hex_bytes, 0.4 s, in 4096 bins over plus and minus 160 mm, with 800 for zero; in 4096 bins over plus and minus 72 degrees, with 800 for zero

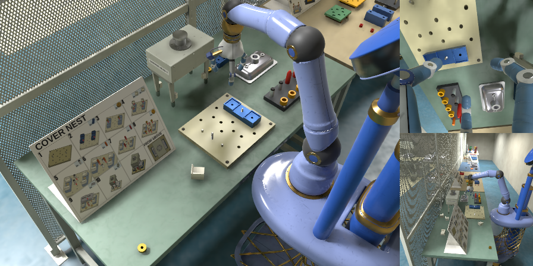R 109 951 1096, 0 100 -1, -8 1 100, 87, tips 0 -51 147, 44 26 146, -45 26 146. Base. Camera 1146, 0 76 65, 100 0 0

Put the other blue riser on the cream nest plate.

803806A27800800800641800800800800800800800800800800800800
